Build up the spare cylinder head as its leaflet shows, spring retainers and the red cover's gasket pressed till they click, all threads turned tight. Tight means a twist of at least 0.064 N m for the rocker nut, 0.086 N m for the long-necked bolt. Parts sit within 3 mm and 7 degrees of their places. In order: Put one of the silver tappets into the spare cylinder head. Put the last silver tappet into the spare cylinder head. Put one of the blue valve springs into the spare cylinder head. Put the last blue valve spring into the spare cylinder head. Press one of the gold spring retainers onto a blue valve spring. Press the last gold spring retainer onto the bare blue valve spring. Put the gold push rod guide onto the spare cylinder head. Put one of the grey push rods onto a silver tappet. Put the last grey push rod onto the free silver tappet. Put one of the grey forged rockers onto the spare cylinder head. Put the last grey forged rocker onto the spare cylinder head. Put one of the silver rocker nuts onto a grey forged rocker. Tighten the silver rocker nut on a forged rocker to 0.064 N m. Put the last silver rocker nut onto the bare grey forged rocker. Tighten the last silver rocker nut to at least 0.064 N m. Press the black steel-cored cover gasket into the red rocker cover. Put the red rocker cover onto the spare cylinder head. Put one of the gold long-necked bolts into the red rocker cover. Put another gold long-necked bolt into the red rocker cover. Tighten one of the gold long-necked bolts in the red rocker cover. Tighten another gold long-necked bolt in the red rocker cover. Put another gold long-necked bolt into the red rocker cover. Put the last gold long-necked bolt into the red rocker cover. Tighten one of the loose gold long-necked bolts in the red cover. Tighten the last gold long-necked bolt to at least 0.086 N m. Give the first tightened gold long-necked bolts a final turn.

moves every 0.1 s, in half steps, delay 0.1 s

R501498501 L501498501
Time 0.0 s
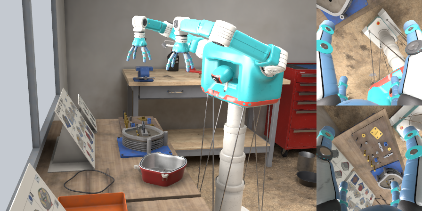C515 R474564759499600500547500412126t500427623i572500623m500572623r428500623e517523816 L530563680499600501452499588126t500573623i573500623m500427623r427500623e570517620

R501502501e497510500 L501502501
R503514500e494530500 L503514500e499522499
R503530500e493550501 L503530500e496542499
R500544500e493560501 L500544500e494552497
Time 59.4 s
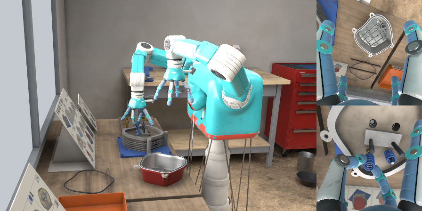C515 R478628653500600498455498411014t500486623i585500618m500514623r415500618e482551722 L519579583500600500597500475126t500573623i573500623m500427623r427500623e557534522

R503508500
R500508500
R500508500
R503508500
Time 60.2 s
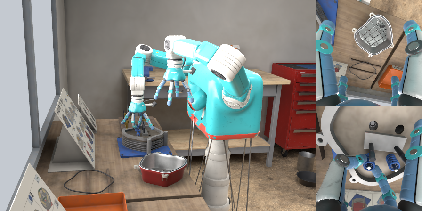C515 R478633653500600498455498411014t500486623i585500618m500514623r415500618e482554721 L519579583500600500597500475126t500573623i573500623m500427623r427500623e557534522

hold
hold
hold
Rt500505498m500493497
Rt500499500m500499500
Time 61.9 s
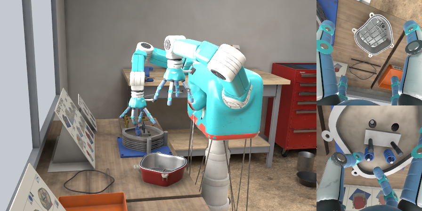C515 R478624652500600499455499411025t500480623i594500611m500519623r406500611e483550722 L519579583500600500597500475126t500573623i573500623m500427623r427500623e557534522

R500464500e507478499
Re504486499
hold
hold
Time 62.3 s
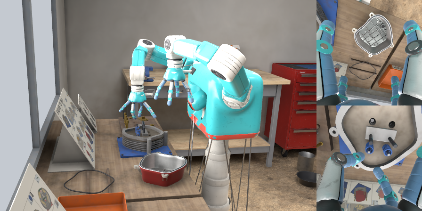C515 R478620652500600500455500411025t500480623i596500608m500519623r404500608e484547721 L519579583500600500597500475126t500573623i573500623m500427623r427500623e557534522

hold
Rt500495502m500505502
Rt500473505i503500498m500528506r497500498
Rt500441496i506500494m500559497r494500494
Rt500432482i507500492m500572480r493500492
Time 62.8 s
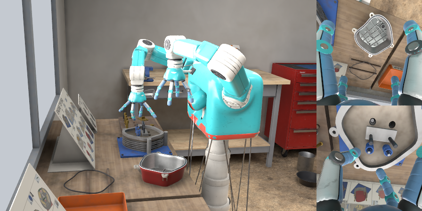C515 R478620652500600500455500411080t500452628i599500606m500546629r401500606e484547721 L519579583500600500597500475126t500573623i573500623m500427623r427500623e557534522

R503496500t500444471i506500493m500560469r494500493
Rt500469476m500534474
Rt500487487
Rm500506493
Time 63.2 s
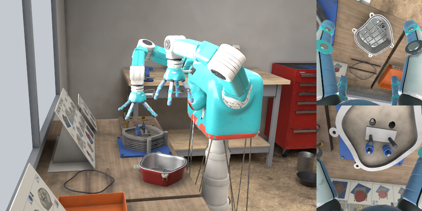C515 R478620652500600500455500411126t500397601i603500601m500601604r397500601e484547721 L519579583500600500597500475126t500573623i573500623m500427623r427500623e557534522

hold
Rt500510510i495500505m500497503r505500505
Rt500510510m500495505
Rt500510510i495500505m500495505r505500505
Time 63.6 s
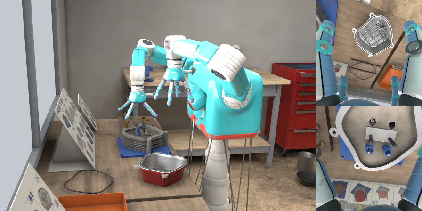C515 R478620652500600500455500411126t500404609i599500606m500598607r401500606e484547721 L519579583500600500597500475126t500573623i573500623m500427623r427500623e557534522

Rt500510508i495500505m500495505r505500505
Rt500510508i495500505m500495505r505500505
Rt500509506i495500504m500494504r505500504
Rt500509506i494500505m500494505r506500505
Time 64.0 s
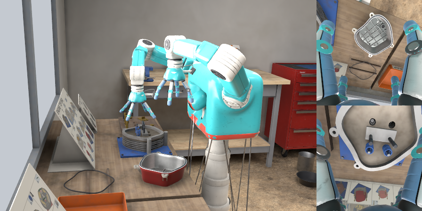C515 R478620652500600500455500411126t500415618i592500612m500590614r408500612e484547721 L519579583500600500597500475126t500573623i573500623m500427623r427500623e557534522

Rt500509505i494500504m500494504r506500504
Rt500509505i494500504m500494504r506500504
Rt500510505i494500504m500494504r506500504
Rt500510505i494500504m500494504r506500504
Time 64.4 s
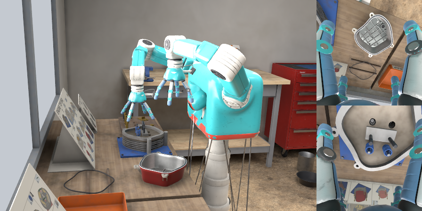C515 R478620652500600500455500411126t500426624i585500617m500583619r415500617e484547721 L519579583500600500597500475126t500573623i573500623m500427623r427500623e557534522

Rt500510504i494500504m500494504r506500504
Rt500510503i494500503m500494503r506500503
R503498509t500501497i483500503m500485502r517500503
R507498524t500503495i481500502m500484500r519500502
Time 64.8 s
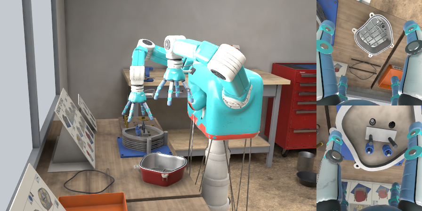C515 R478620653500600500455500411121t500438628i574500623m500572625r426500623e484546722 L519579583500600500597500475126t500573623i573500623m500427623r427500623e557534522

R511498540500502500500m500488499
R515498553t500499498i489500500m500493498r511500500
R519500563500502500500t500504499i488500500m500490499r512500500
R519504568500502500500t500505500i488500500m500489500r512500500
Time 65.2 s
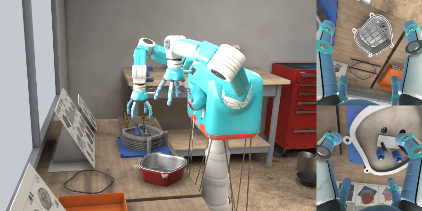C515 R481620664500600500454500411104t500439624i556500623m500557623r444500623e485545732 L519579583500600500597500475126t500573623i573500623m500427623r427500623e557534522

R519510571500504500500t500507500i488500500m500489500r512500500
R520514570t500508500i488500500m500488500r512500500e517498561
R520516567500502500500t500509500i488500500m500488500r512500500e520496561
R519520565500502500500t500509500i488500500m500488500r512500500
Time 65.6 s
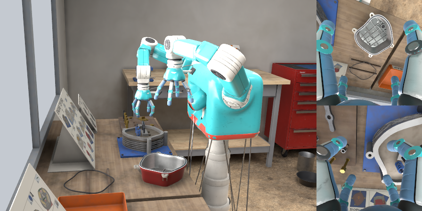C515 R485623679500600500452500412080t500449623i542500623m500543623r458500623e489545747 L519579583500600500597500475126t500573623i573500623m500427623r427500623e557534522

R519526565500502500500t500509500i488500500m500488500r512500500
R519530565500504500500t500508500i488500500m500488500r512500500
R517530564t500511500i488500500m500487500r512500500
R517532561501502499500t500512500i495500500m500494500r505500500
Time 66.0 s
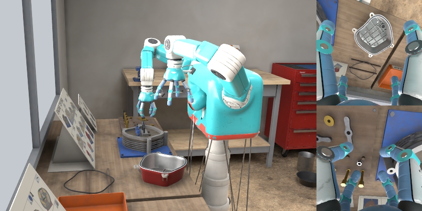C515 R489630693500600500450499413055t500460624i528500623m500529624r472500623e494548760 L519579583500600500597500475126t500573623i573500623m500427623r427500623e557534522

R517532561501502499500t500513500i495500500m500494500r505500500
R517532561500502500500t500510500i499500500m500498500r501500500
R519532563500502500500t500508497i485500495m500485495r515500495
R517532561500502500500t500504500i499500500m500499500r501500500
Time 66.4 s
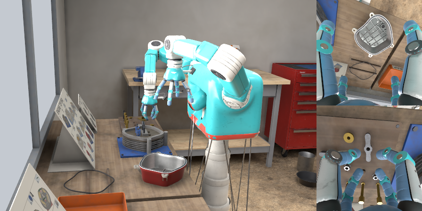C515 R492638707500600500449500414034t500474623i522500623m500522623r478500623e501553771 L519579583500600500597500475126t500573623i573500623m500427623r427500623e557534522

R515530553500502500500t500508497i490500496m500490496r510500496
R511526540500502500500t500501501i505500502m500505502r495500502e524506527
R508518526
hold
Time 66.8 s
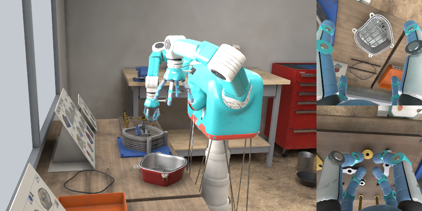C515 R495644716500600500448500415028t500478623i520500622m500520623r480500622e506555777 L519579583500600500597500475126t500573623i573500623m500427623r427500623e557534522

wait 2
Ri501500500m500501500r499500500
R500498500
R501502501
R503506500
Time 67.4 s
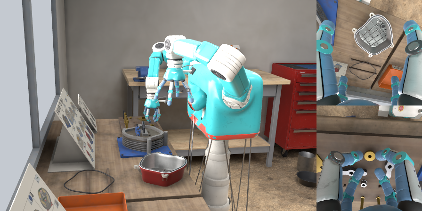C515 R495645716500600500448500415032t500477623i523500623m500523623r477500623e506555778 L519579583500600500597500475126t500573623i573500623m500427623r427500623e557534522

R503508500
R501510499
R501510499
R503508500
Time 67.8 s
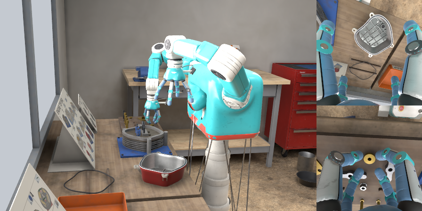C515 R495647716500600500448500415032t500477623i523500623m500523623r477500623e505556777 L519579583500600500597500475126t500573623i573500623m500427623r427500623e557534522

R503508500
R503508500
R500508500
R500508500
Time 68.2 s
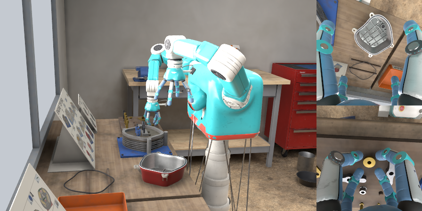C515 R495650716500600500448500415032t500477623i523500623m500523623r477500623e504558776 L519579583500600500597500475126t500573623i573500623m500427623r427500623e557534522

R500508500
R503508500
R503504500
R501496501
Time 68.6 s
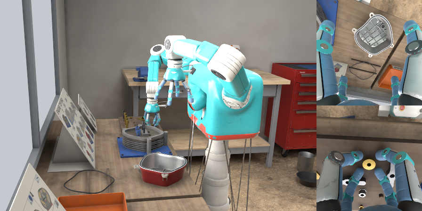C515 R495651716500600500448500415032t500477623i523500623m500523623r477500623e504559776 L519579583500600500597500475126t500573623i573500623m500427623r427500623e557534522

hold
hold
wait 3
Rt500505500i495500500m500495500r505500500
R503498500
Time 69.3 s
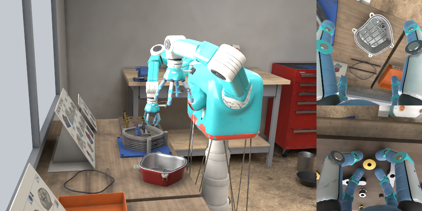C515 R495651716500600500448500415031t500478623i522500623m500522623r477500623e504559776 L519579583500600500597500475126t500573623i573500623m500427623r427500623e557534522

Rt500505500i495500500m500495500r505500500
Rt500505500i495500500m500494500r505500500
Rt500505500i495500500m500495500r505500500
Rt500505500i495500500m500494500r505500500
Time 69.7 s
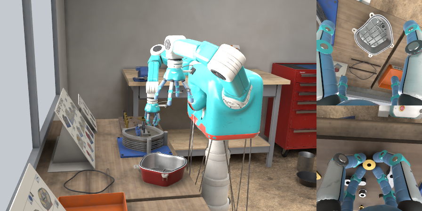C515 R495651716500600500448500415019t500484623i516500623m500517624r483500624e504559776 L519579583500600500597500475126t500573623i573500623m500427623r427500623e557534522

Rt500500499m500499500r501500500
Rt500505497i493500496m500491496r508500496
Rt500511494i486500491m500484491r515500491
Rt500515492i481500488m500479487r521500488
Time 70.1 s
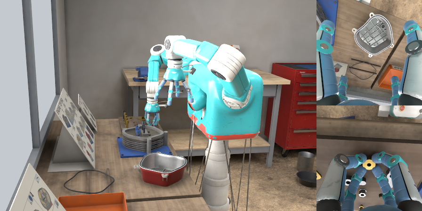C515 R495651716500600500448500415016t500485623i514500623m500515623r485500623e504559776 L519579583500600500597500475126t500573623i573500623m500427623r427500623e557534522

R500490497500502500500m500480488r519500489
R500470494t500513493i482500490m500481489
R496452479
R490448449500504500500
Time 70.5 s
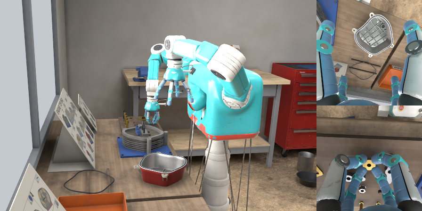C515 R495645714500600500447500415015t500486623i514500622m500514623r485500623e504556776 L519579583500600500597500475126t500573623i573500623m500427623r427500623e557534522

R484450423501506501500
R482450412501506501500
R482448409500506500500e455474421
R483448411500506500500e462470420
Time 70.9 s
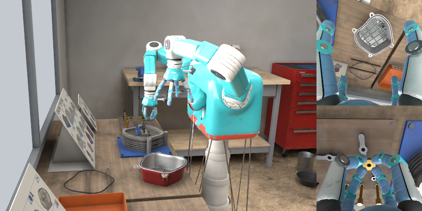C515 R491635696500600500443500418015t500486623i514500622m500514623r485500623e494551761 L519579583500600500597500475126t500573623i573500623m500427623r427500623e557534522

R483450411499506501500
R483450411499506501500
R483452408500506500500
R483460405500506500500
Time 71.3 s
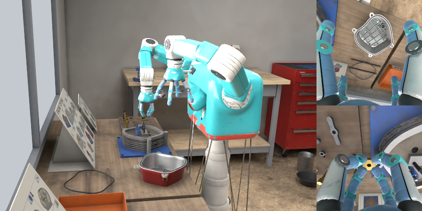C515 R487624676500600500439500420015t500486623i514500622m500514623r485500623e487546743 L519579583500600500597500475126t500573623i573500623m500427623r427500623e557534522

R480470402500506500500e483490408
R479480401499506501500
R482490401499506501500
R483500402499506501500
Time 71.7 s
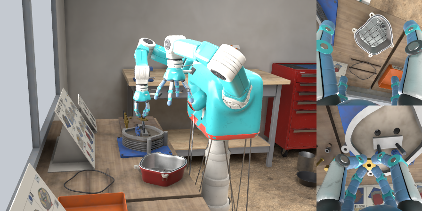C515 R482620654500600500436500423015t500486623i514500622m500514623r485500623e484546723 L519579583500600500597500475126t500573623i573500623m500427623r427500623e557534522

R484512418499504501500
R492530455500504500500
R499536484e498518477
R500520497
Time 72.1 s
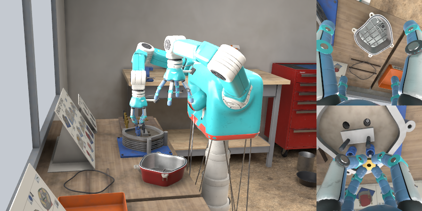C515 R480626642500600500433501425015t500486623i514500622m500514623r485500623e483551710 L519579583500600500597500475126t500573623i573500623m500427623r427500623e557534522

R500502500499500501500
Ri483499491
hold
hold
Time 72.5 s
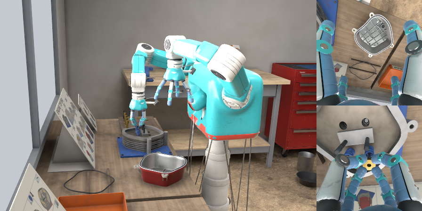C515 R479626642500600500433500425015t500486623i514500622m500514623r485500623e483551710 L519579583500600500597500475126t500573623i573500623m500427623r427500623e557534522

R503498500
R503500500499500501500
R504504501497500500500
R504506501497500500500
R503508500
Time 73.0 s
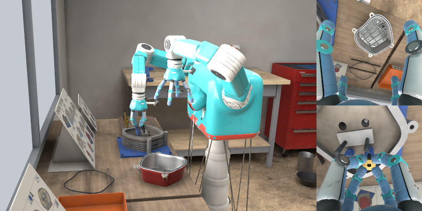C515 R480627642500600499433499425015t500486623i514500622m500514623r485500623e483552711 L519579583500600500597500475126t500573623i573500623m500427623r427500623e557534522

R501508499
R500506500
R501506501
R501508501
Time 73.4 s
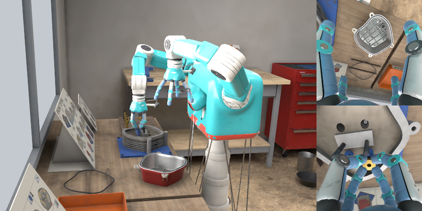C515 R480629642500600498433498425015t500486623i514500622m500514623r485500623e483553711 L519579583500600500597500475126t500573623i573500623m500427623r427500623e557534522

R503508500
R501508499
Ri483499491r519499490
R501498501i483499491r518499490
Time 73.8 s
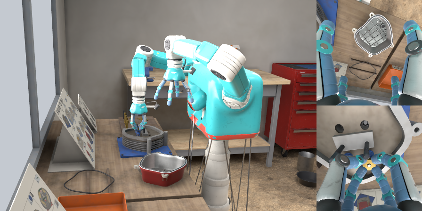C515 R480631642500600498433498425015t500486623i514500622m500514623r486500622e482554711 L519579583500600500597500475126t500573623i573500623m500427623r427500623e557534522

Ri483499491r518499490
Ri483499491r518499490
Ri483499491r518499490
Ri483499491r518499490
Ri483498491r518498490
Ri483498491r518498490
Rt500522486i471499480m500470479r529499479
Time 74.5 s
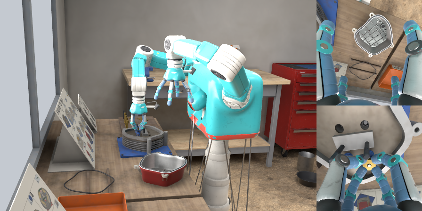C515 R480631642500600498433498425015t500486623i514500622m500514623r486500622e482554711 L519579583500600500597500475126t500573623i573500623m500427623r427500623e557534522

R501500499t500529477i463499467m500462466r538499466
R501504499t500529477i462499466m500461465r538499465
R501508501i463499467r538499466
R500510500i463499467r538499466
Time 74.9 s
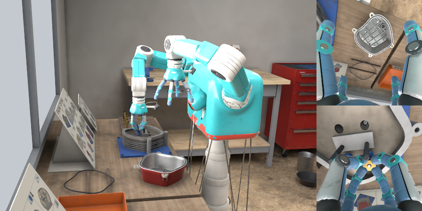C515 R480631642499600498433498425013t500487622i513500622m500514622r486500622e482554711 L519579583500600500597500475126t500573623i573500623m500427623r427500623e557534522

R500514500i463499467m500461465r538499466
R500518500500500500500
R500522500
Rt500528478i463500466
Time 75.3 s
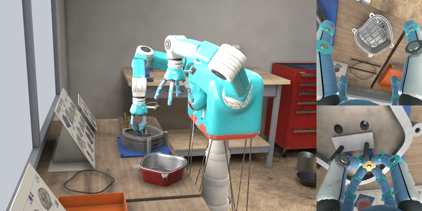C515 R480632642499600498433498425013t500487622i513500621m500514622r486500622e482555711 L519579583500600500597500475126t500573623i573500623m500427623r427500623e557534522

R500520500
R500516500
R500508500
R500502500
R500496500
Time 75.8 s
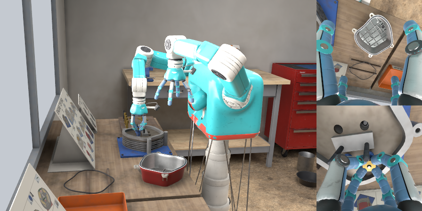C515 R480632642499600498433498425013t500487622i513500621m500514622r486500622e482555711 L519579583500600500597500475126t500573623i573500623m500427623r427500623e557534522

R500494500
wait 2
Rt500521486i471500478m500470477r530500478
Rt500507496i490500495m500490495r510500495
Rt500499500i501500500m500501500r499500500
Rt500498500i502500500m500502500r498500500
